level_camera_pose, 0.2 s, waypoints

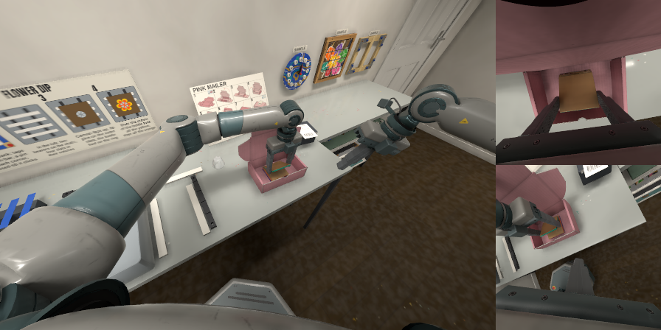R 323 426 379, -33 94 12, 94 34 -7, 0. L 135 548 479, 0 100 0, 91 0 42, 90. Base. Camera 1414, 0 75 67, 100 0 0
R581606345467594512594534493000 L534637370500600500591500542090 B500500500

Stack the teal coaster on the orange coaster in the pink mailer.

L534643368500600500591500542081
